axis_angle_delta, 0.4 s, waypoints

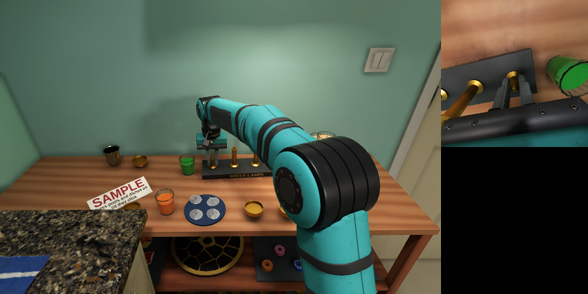R 844 223 49, 0 0 -100, 2 100 0, 18. Base. Camera 46 242 609, 85 -5 -53, -8 -100 -2

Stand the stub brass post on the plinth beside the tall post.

position: 0.0 0.0 0.0; rotation: -0.55 0.82 -0.18 0.1; gripper: 3.8
base: 0.0 0.0 0.0
